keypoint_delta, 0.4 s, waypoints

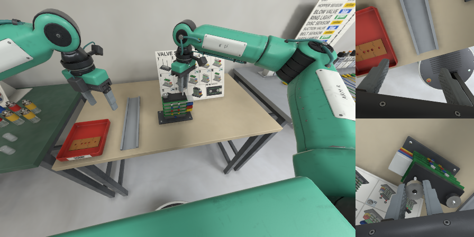R 25 311 491, 0 100 0, -61 0 -79, 26. L -261 271 321, 0 100 0, 96 0 -28, 80. Base. Camera 498, 0 73 68, 100 0 0

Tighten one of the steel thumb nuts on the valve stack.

R500503499484500480517500520 L500501500 B500500500
